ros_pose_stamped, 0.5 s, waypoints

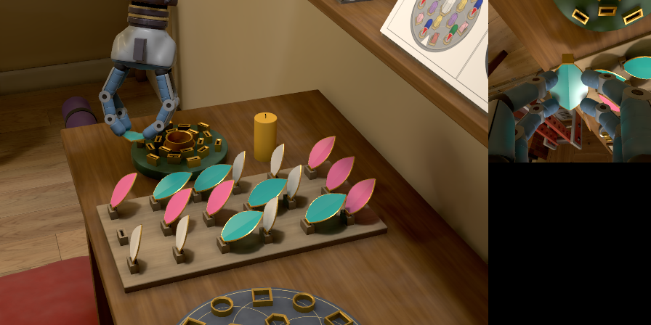R 587 -486 119, -27 23 -93, -42 -90 -10, 25, tips 19 -20 146, 18 21 147, -18 20 146, -18 -21 147. Base. Camera -421 -296 678, 80 -29 -52, -34 -94 0
pose: {position: {x: 0.5869, y: -0.4864, z: 0.1195}, orientation: {x: -0.961, y: 0.206, z: 0.161, w: 0.087}}
gripper: {position: 0.0246}
thumb: {thumb_x: 0.0187, thumb_y: -0.0199, thumb_z: 0.1456}
index: {index_x: 0.0184, index_y: 0.0207, index_z: 0.1465}
middle: {middle_x: -0.0184, middle_y: 0.0201, middle_z: 0.1460}
ring: {ring_x: -0.0184, ring_y: -0.0211, ring_z: 0.1466}
base: {forward: 0.0000, left: 0.0000, turn_left: 0.000}

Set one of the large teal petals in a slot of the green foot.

pose: {position: {x: 0.6207, y: -0.5003, z: 0.0919}, orientation: {x: -0.860, y: 0.442, z: 0.225, w: 0.125}}
gripper: {position: 0.0098}
thumb: {thumb_x: 0.0186, thumb_y: -0.0167, thumb_z: 0.1446}
index: {index_x: 0.0184, index_y: 0.0124, index_z: 0.1440}
middle: {middle_x: -0.0184, middle_y: 0.0119, middle_z: 0.1435}
ring: {ring_x: -0.0184, ring_y: -0.0110, ring_z: 0.1435}
